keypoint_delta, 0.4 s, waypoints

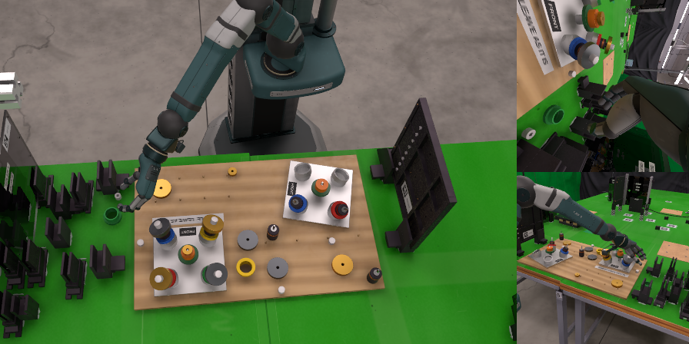R -277 1308 630, -74 67 -9, 14 2 -99, 43, tips 16 18 125, 21 76 125, 5 76 125. Base. Camera 1448, 5 88 48, 100 -6 0

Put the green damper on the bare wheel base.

R496509501500499503500497494t499498500i499502500m500498499
